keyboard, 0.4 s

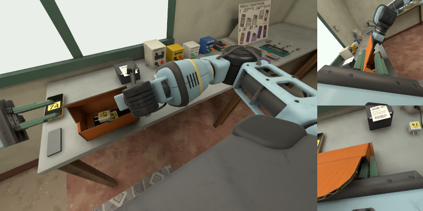R -118 337 331, -37 64 67, 87 -1 49, 3. L -291 246 192, 87 4 49, 35 65 -68, 26. Base. Camera 448, 0 77 64, 100 0 0

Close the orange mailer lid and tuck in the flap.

R> z2 L> d31 f1 w17 i3 e1 l1
